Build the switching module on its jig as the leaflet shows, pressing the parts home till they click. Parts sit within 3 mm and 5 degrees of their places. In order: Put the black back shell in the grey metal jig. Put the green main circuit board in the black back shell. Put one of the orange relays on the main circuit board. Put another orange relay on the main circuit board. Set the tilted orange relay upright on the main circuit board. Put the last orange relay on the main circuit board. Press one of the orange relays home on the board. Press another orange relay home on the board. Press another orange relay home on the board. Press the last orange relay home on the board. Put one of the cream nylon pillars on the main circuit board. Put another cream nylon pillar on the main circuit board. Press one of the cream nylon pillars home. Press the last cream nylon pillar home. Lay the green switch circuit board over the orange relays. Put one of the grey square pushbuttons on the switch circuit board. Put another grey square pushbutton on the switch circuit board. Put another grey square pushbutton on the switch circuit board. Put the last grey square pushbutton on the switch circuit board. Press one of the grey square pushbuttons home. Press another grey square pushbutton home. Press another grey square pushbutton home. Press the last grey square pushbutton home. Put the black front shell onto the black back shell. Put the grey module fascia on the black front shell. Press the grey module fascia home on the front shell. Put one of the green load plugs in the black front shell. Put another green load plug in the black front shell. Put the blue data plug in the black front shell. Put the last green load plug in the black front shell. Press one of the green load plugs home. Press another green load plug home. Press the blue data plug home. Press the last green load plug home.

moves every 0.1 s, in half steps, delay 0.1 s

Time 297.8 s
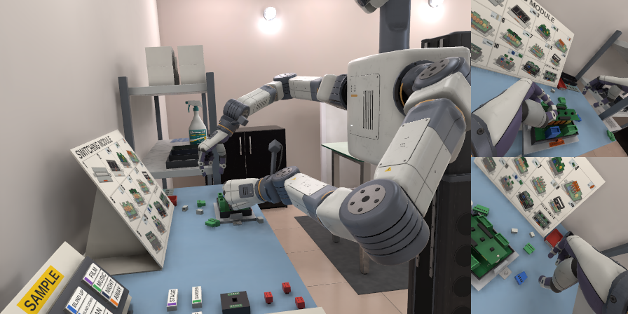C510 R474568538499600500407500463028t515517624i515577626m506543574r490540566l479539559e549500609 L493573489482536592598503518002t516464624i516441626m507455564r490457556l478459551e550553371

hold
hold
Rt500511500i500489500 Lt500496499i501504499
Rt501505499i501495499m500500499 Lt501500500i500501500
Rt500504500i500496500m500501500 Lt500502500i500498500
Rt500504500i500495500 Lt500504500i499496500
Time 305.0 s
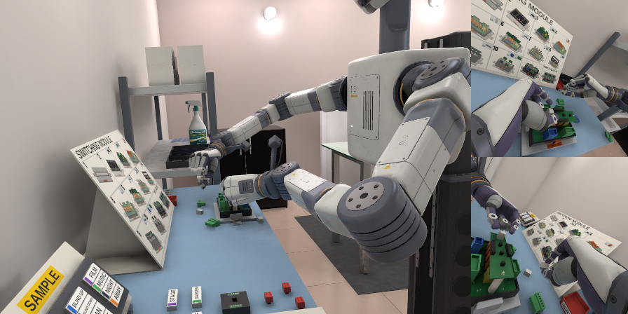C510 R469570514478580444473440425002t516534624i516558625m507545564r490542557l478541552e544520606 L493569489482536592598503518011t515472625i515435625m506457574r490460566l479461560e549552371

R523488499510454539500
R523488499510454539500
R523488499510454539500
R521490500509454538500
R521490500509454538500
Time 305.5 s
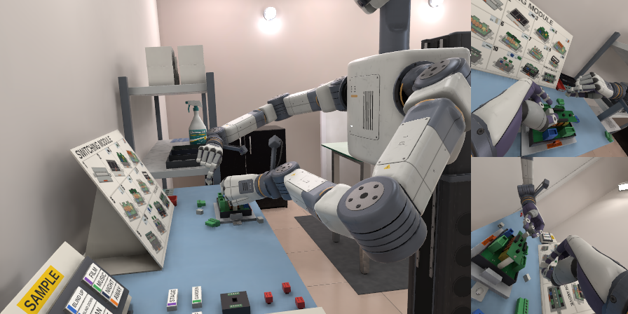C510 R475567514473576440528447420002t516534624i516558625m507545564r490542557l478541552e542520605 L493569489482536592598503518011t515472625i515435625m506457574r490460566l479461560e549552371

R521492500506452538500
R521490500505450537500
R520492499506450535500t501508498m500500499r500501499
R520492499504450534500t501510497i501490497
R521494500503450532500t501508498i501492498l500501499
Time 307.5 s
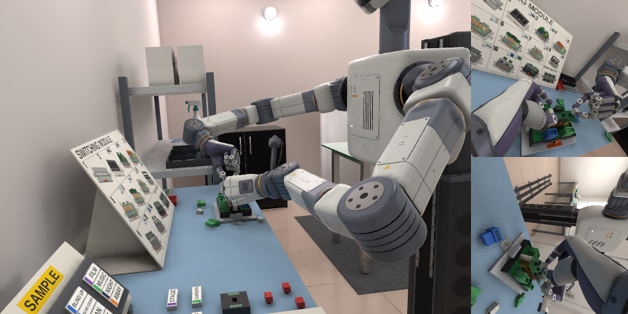C510 R490569514511564424599499514002t516534624i516558626m507545563r490543556l478542551e524522590 L493569489482536592598503518011t515472625i515435625m506457574r490460566l479461560e549552371

R497508500495496493500
R497510500
R500508500
R500508500
R500506500
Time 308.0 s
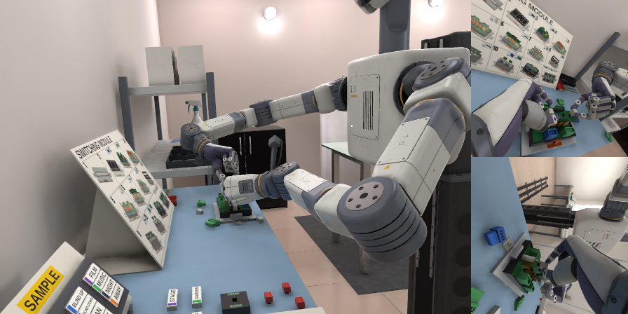C510 R490571514515562423599497516002t516534624i516558626m507545564r490543556l478542551e523524588 L493569489482536592598503518011t515472625i515435625m506457574r490460566l479461560e549552371

R500506500
hold
hold
hold
Rt500503499i500496499
Rt499500500i500499500
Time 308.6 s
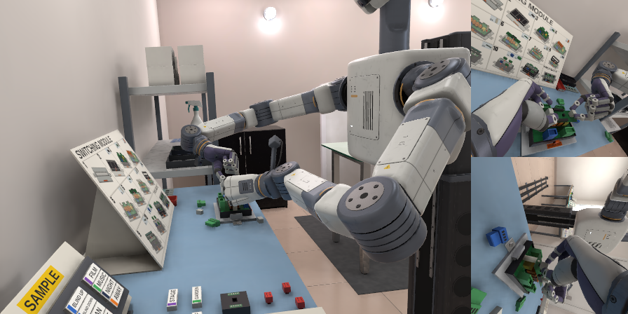C510 R490572514515562423599497516002t516534624i516558626m507545564r490543556l478542551e523524588 L493569489482536592598503518011t515472625i515435625m506457574r490460566l479461560e549552371

R500502500t500498500i500502500
Rt500496500i499504500
Rt500496500i499505500
Ri499505500m500500501r500500501l500500501
Rm500501503r500499502l501498503
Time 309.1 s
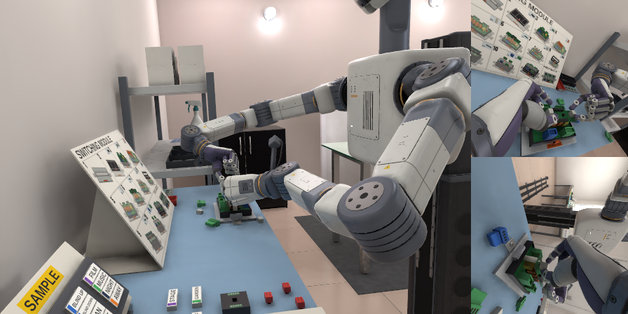C510 R490572514515562423599497516009t515530624i515563626m507545564r490543556l478542551e523524588 L493569489482536592598503518011t515472625i515435625m506457574r490460566l479461560e549552371

Rm500499506r500498506l501497504
Rm500499504r500499504l500499504
Rm500497505l500499502
Rm499499505r500500502l500500502
Rm499500505
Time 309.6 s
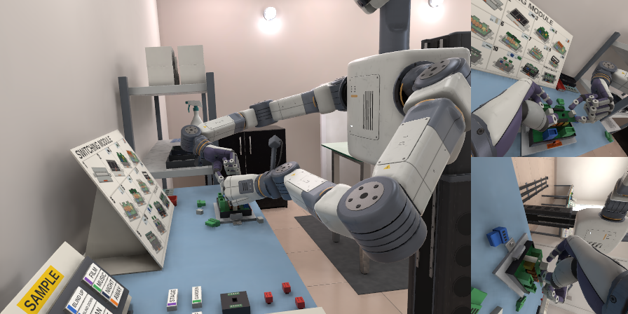C510 R490572514515562423599497516010t515529624i515565626m507544569r490541561l478540556e523524588 L493569489482536592598503518011t515472625i515435625m506457574r490460566l479461560e549552371

R500496500m500500502r500500502l501500502
R500492500m500501502r500500502
R500488500r500500502l501500502
R500484500r500500502
R500472503501494501500 L507494495494498497500
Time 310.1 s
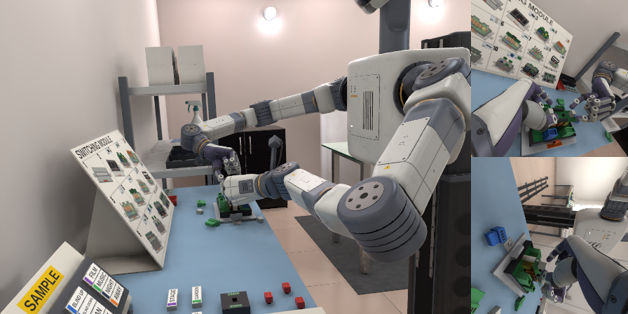C510 R490570514515562423599497516010t515529624i515565626m506544574r490541564l479539558e523524588 L492569489482536592598503518011t515472625i515435625m506457574r490460566l479461560e549552371

R500456506502484507500r500499501l500500501 L521484486483496495500e481458488
R500450508504472514500r500499501 L537486474471492493500e475444486
R501458514505460521500 L549506466463490490500e477450490
R502468518507450525500 L556528462456490489500
R502474518507446528500e481450483 L555542463454490488500
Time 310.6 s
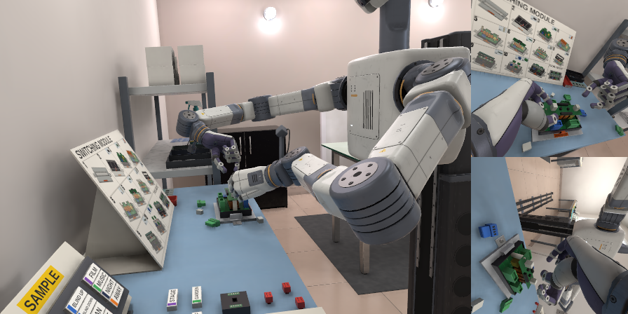C510 R490560517524566429592507538010t515529624i515565626m506544575r490540566l478539560e520517585 L501569483480556580597501524011t515472625i515435625m506457574r490460566l479461560e544542368

R502478518507446528500e482430484 L549552469460492488500e486494509
R501478520507446528500e488420486 L536556478470494492500e490510518
R502480518507446528500e494422486 L522544488483496495500e496514513
R502480518507446528500e502422491 L510524495491498498500
R504482520507448528500e505418488
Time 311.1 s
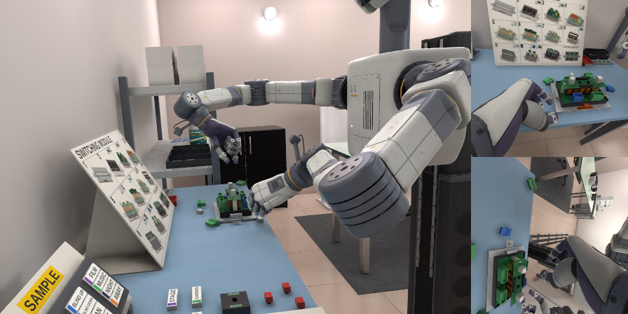C510 R491555522536576446563523574010t515529624i515565626m506544575r490540566l478539560e518502582 L510582476481576562596501529011t515471625i515435625m506457574r490460566l479461560e542543371

R505484518507448528500e512424492
R505484518507446528500e516444501
R505486518507446528500e519468512
R507488519507448528500e521478516
R507488519507448528500
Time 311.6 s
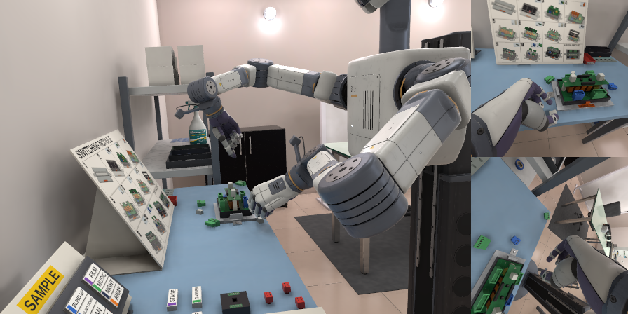C510 R492551528535588469514528595010t515529624i515565626m506544575r490540566l478539560e521486582 L510582476481577561596501529011t515471625i515435625m506457574r490460566l479461560e542543372

R507488519508448526500
R507490519507446528500
R507492519507446528500
R508494521507446528500
R509498519506448527500
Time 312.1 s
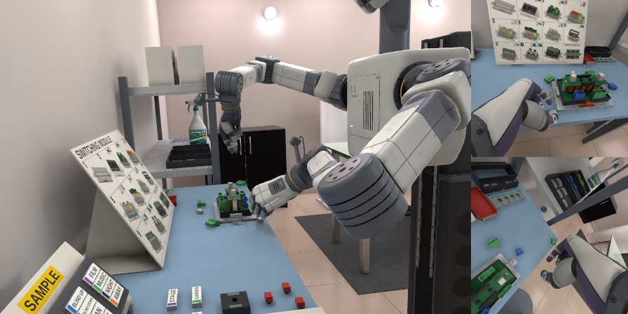C510 R493549535520597490457518588010t515529624i515565626m506544575r490540566l478539560e530484592 L510582476481577561596501529011t515471625i515435625m506457574r490460566l479461560e542543371

R508502518506450527500
R507508519505454524500e546516542
R506516517505462521500e540522536
R505516513504472514500e531530531
R503510506
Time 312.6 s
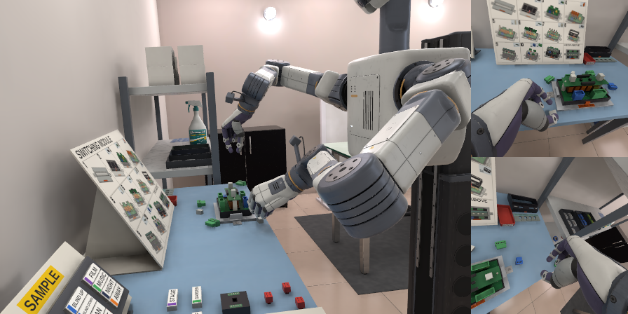C510 R494551540501600499423501564010t515529624i515565626m506544575r490540566l478539560e540489602 L510582476481577561596501529011t515471625i515435625m506457574r490460566l479461560e542543371

hold
R499500499500500500500
hold
R500500500
L501506501
